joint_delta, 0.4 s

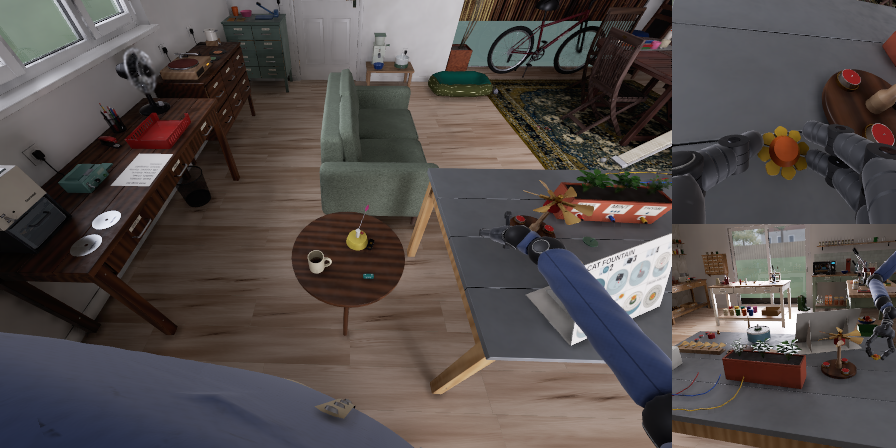R joints 45 26 -57 69 -21 -42 146, 1065 -170 856, 70 6 -71, 26 -95 18, 39, tips 0 -32 177, 15 27 178, -15 32 178. Torso joints 900. Base. Camera 125 35 1713, 56 35 -75, 52 -86 -1

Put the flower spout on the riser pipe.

R499502506507493495501485t500503499i500501500m500494499 B500500500
